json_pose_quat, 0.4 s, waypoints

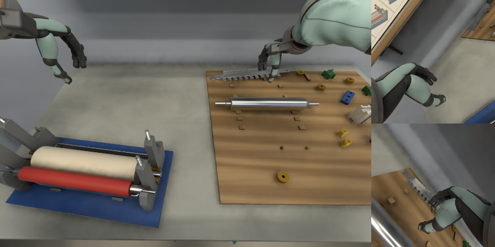R 665 -237 100, -1 -5 -100, 100 9 -1, 46, tips 13 6 105, 20 64 106, 5 66 106. L 522 218 204, 0 0 -100, -99 10 0, 36, tips 13 -15 105, 18 -64 105, 3 -63 105. Base. Head 0 34. Camera 234 0 399, 62 0 -78, 0 -100 0
{"right": {"position": [0.665, -0.237, 0.100], "rotation": [0.013, 0.673, 0.739, -0.020], "gripper": 0.046, "thumb": [0.013, 0.006, 0.105], "index": [0.020, 0.064, 0.106], "middle": [0.005, 0.066, 0.106]}, "left": {"position": [0.522, 0.218, 0.204], "rotation": [0.000, 0.669, -0.743, 0.002], "gripper": 0.036, "thumb": [0.013, -0.015, 0.105], "index": [0.018, -0.064, 0.105], "middle": [0.003, -0.063, 0.105]}, "base": [0.000, 0.000, 0.000], "head": [0.000, 0.601]}

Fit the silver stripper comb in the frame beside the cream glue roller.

{"right": {"position": [0.752, -0.238, 0.068], "rotation": [0.018, 0.676, 0.736, -0.015], "gripper": 0.022, "thumb": [0.013, 0.022, 0.105], "index": [0.020, 0.056, 0.106], "middle": [0.006, 0.055, 0.106]}, "left": {"position": [0.521, 0.219, 0.204], "rotation": [0.001, 0.669, -0.743, 0.001], "gripper": 0.037, "thumb": [0.012, -0.014, 0.105], "index": [0.018, -0.063, 0.105]}}
